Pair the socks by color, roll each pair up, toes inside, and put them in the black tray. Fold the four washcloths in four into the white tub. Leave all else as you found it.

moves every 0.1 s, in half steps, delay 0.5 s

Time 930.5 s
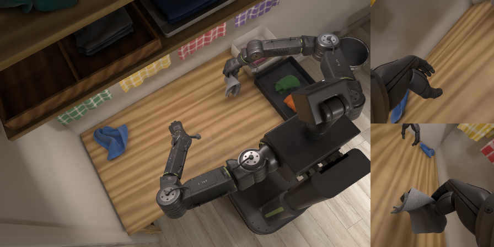C568 R529819441500600500400500494006t511533603i514552605m503551605r489547603l476546592e626774443 L464837375498600507534507406041t512487604i518433605m503433605r489432603l476431592e468762282

R538482533500534500500
R540486535500532500500t507528485
R542488535500532500500i503481492
R545492540500532498500i503481493
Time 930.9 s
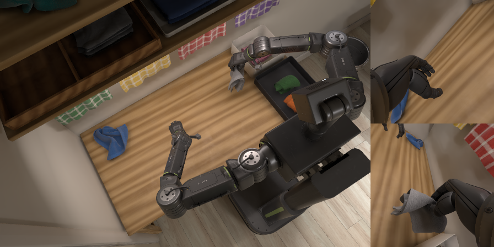C568 R535815446500600500401500513005t510533603i514551605m503551605r489548604l476546592e632771443 L464837375498600507534507406041t512487604i518433605m503433605r489432603l476431592e468762282

R545492542500534500500
R549494546500534500500r501496498l500499500
R550494551500534500500i499481492m501488495r501495498
R554496555500532500500t506529484
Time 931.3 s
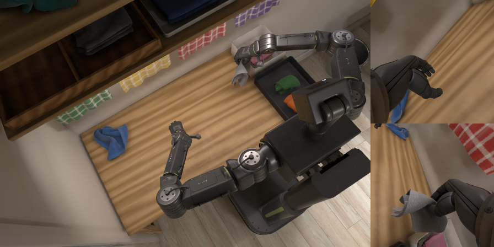C568 R541812453500600500406500533006t509533603i514551605m503551605r489548604l476546592e638770443 L464837375498600507534507406041t512487604i518433605m503433605r489432603l476431592e468762282

R555496559500532498500
R555496561502532500500t507530484r501493497e523490495
R555496561502534500500t507530484e523488495
R555496561502534500500l500499500
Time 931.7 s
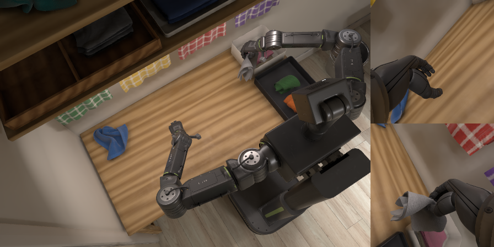C568 R549811461500600500414500551005t510532603i518550605m503551605r489548603l476546592e644769442 L464837375498600507534507406041t512487604i518433605m503433605r489432603l476431592e468762282

R555498561500532500500
R555502561500528500500
R553510557500522500500
R550518553500518498500
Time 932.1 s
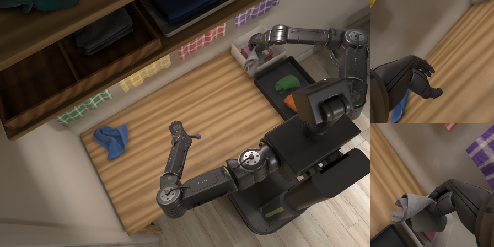C568 R558811471500600500426500567005t510532603i518549605m503551606r489547603l476545592e649768441 L464837375498600507534507406041t512487604i518433605m503433605r489432603l476431592e468762282

R545524546500516498500
R536522537502512500500
R527518528502508500500
R516510516
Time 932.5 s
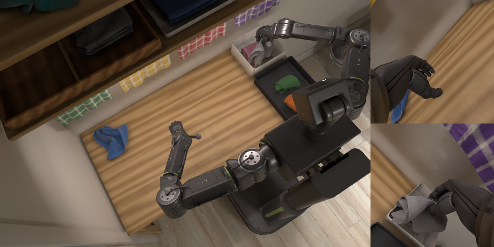C568 R567811483500600500439500579005t509532603i518549605m503551606r489547603l476545592e653767440 L464837375498600507534507406041t512487604i518433605m503433605r489432603l476431592e468762282

hold
hold
R500498498500502500500
hold
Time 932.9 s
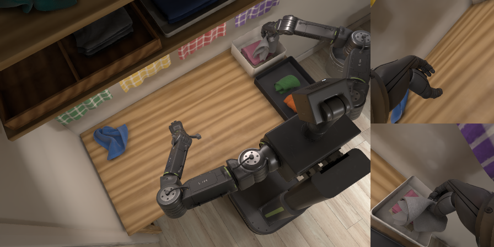C568 R574815491500600500446500584005t508532603i518549605m503551606r489547603l476545592e655768439 L464837375498600507534507406041t512487604i518433605m503433605r489432603l476431592e468762282

hold
hold
hold
hold
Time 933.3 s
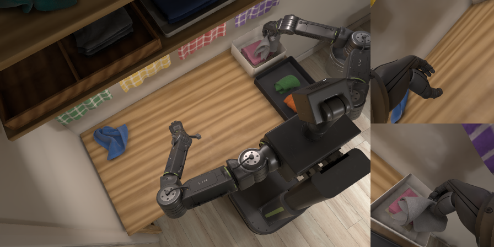C568 R575816492500600500447500585005t508532603i518549605m503551606r489548603l476545592e656768439 L464837375498600507534507406041t512487604i518433605m503433605r489432603l476431592e468762282

hold
hold
hold
hold
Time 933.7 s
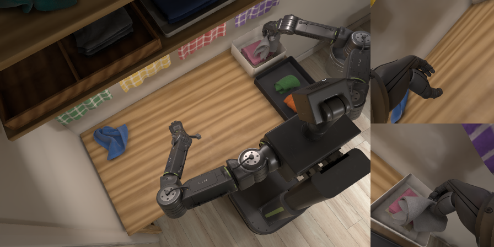C568 R575816492500600500448500585005t508532603i518549605m503551606r489548603l476545592e655768439 L464837375498600507534507406041t512487604i518433605m503433605r489432603l476431592e468762282

hold
R502500498
R502510498
R500520500
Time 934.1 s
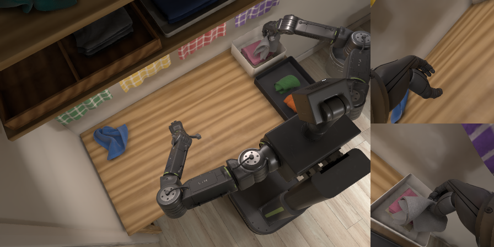C568 R575816492500600500448500585005t508532603i518549605m503551606r489548603l476545592e655768439 L464837375498600507534507406041t512487604i518433605m503433605r489432603l476431592e468762282

R500532500
R500540500
R502542496
R507538491
R515532476
R523528465e526500489
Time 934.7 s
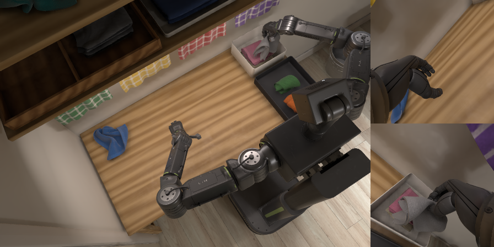C568 R575818492500600500448500585005t508532603i518549605m503551606r489548603l476545592e655769439 L464837375498600507534507406041t512487604i518433605m503433605r489432603l476431592e468762282

R523528465
R517532474
R508540487
R502544496
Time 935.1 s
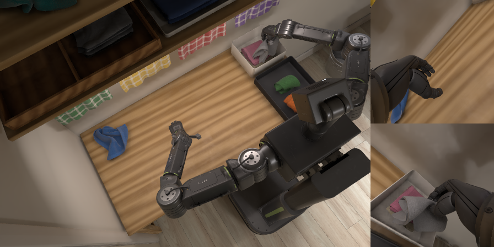C568 R575825492500600500448500585005t508532603i518549605m503551606r489548603l476545592e655772438 L464837375498600507534507406041t512487604i518433605m503433605r489432603l476431592e468762282

R497542506502500500500
R493536511
R487528523504500502500
R482524532504500502500
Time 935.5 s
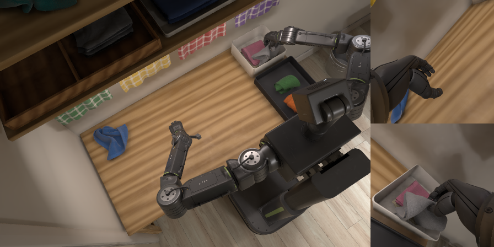C568 R579830487500600500448500585005t508532603i518549605m503551606r489548603l476545592e659772437 L465837375498600507534507406041t512487604i518433605m503433605r489432603l476431592e468762282

R477522537506500503500
R477522539
R479520538506502503500
R479520536
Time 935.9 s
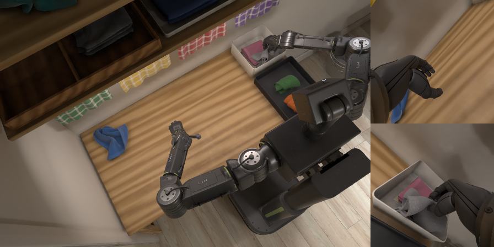C568 R578838488500600500447500585005t508532603i518549605m503551606r489548603l476545592e657775436 L464837375498600507534507406041t512487604i518433605m503433605r489432603l476431592e468762282

R480520534504500502500
R480520534504500502500
R481522536504500502500
R481522536504500502500
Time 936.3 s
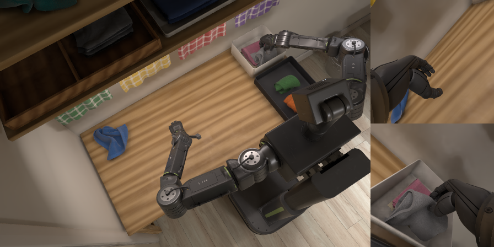C568 R574842494499600502447498585005t508532603i518549605m503551606r489548603l476545592e651778438 L464837375498600507534507406041t512487604i518433605m503433605r489432603l476431592e468762282

R482524534
R482524532
R482524528
R485524526
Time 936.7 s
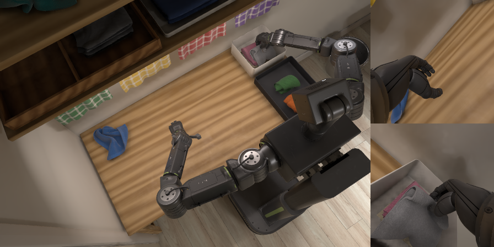C568 R570846500498600504447496585005t508532603i518549605m503551606r489548603l476545592e644781439 L464837375498600507534507406041t512487604i518433605m503433605r489432603l476431592e468762282

R487520521
R492514515
R497508508
hold
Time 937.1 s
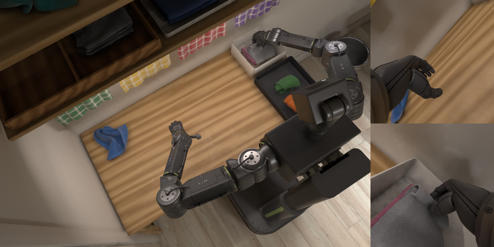C568 R566850507497600505447494585005t508532603i518549605m503551606r489548603l476545592e636784439 L464837375498600507534507406041t512487604i518433605m503433605r489432603l476431592e468762282

hold
hold
R500500498502500500500
hold
